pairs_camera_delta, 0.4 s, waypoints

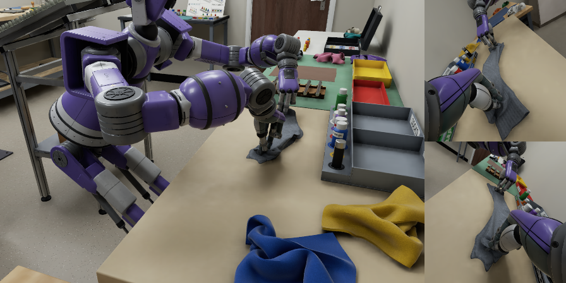R 141 14 931, 0 89 45, 56 -37 74, 0, tips 11 42 125, 21 41 122, 9 56 126, -10 43 56. L 239 -108 1178, -1 89 45, 2 -45 89, 0, tips 14 -40 125, 25 -50 125, 8 -54 126, -10 -43 56. Base. Camera 455, 0 -89 -45

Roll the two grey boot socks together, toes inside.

R: position x=-2 y=+1 z=+0 rotation rx=+0.0 ry=-0.2 rz=+0.4 thumb thumb_x=+7 thumb_y=+28 thumb_z=-12 index index_x=-1 index_y=-5 index_z=-2 middle middle_x=-4 middle_y=-15 middle_z=-7 ring ring_x=+0 ring_y=+0 ring_z=+0 | L: position x=+0 y=+1 z=+2 rotation rx=-0.1 ry=-0.2 rz=-0.1 thumb thumb_x=+4 thumb_y=-29 thumb_z=-13 index index_x=-5 index_y=+12 index_z=-5 middle middle_x=-3 middle_y=+15 middle_z=-8 ring ring_x=+0 ring_y=+0 ring_z=+0
